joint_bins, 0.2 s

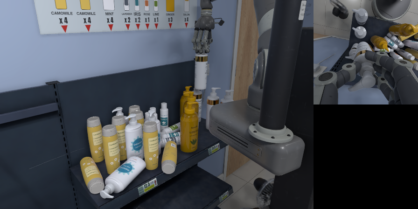R joints 41 44 46 59 -62 108 -152, 683 -189 473, -3 6 -100, -41 91 6, 24, tips 0 -22 175, 30 6 173, 0 26 179, -30 19 178. Torso joints 892. Base. Camera -368 568 601, 86 -38 -33, -41 -91 -3

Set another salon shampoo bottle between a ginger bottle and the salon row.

132 131 134 131 125 124 132 16 128 128 128 128 128 128 128 128 128 128 128 128 127 128 128 128
